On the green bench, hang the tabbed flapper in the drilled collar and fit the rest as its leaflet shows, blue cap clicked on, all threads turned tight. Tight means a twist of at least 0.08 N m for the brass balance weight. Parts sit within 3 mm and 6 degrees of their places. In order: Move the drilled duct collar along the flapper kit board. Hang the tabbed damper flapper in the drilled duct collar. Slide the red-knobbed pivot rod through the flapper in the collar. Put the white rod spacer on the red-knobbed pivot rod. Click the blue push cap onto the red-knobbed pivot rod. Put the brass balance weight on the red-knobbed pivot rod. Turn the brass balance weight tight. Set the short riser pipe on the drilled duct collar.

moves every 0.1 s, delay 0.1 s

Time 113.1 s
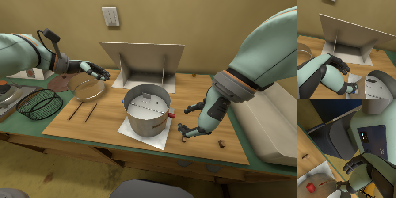C548 R524559286465581546465535413031t513518604i518561605m504561605e611510259 L458552329581557485508465407031t513483604i518439605m504439605e372534263 E508536

L497470494511496508500
L498481495507498505500
L499491497
L500496498
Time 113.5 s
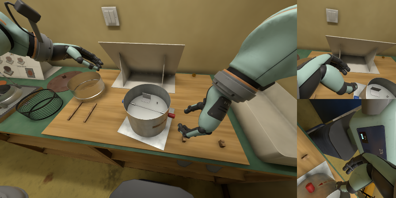C548 R524559286465582546465534413031t513518604i518561605m504561605e611510259 L457541328575566499516480403031t513483604i518439605m504439605e373526258 E508536

hold
hold
L500499498
B500501506
B500503517
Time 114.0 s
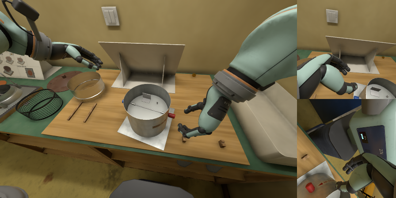C548 R524559286465582546465534413031t513518604i518561605m504561605e611510259 L457541328575566499516480403031t513483604i518439605m504439605e373526258 E508536

B500505530
B501508541
B501510551
B500511560
